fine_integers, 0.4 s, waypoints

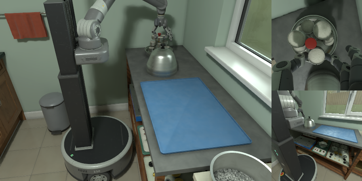R 621 425 958, 7 16 -98, 93 -37 0, 46, tips 0 -36 176, 30 95 176, 0 33 178, -30 95 176. Base. Camera 178 -1257 1508, 11 84 -54, 99 -14 -2
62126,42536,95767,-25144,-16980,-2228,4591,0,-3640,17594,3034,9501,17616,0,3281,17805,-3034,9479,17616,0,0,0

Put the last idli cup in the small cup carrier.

62135,42560,95345,-25147,-16978,-2260,3139,0,-2519,17384,3034,9509,17609,0,1829,17369,-3034,9571,17629,7,0,-5
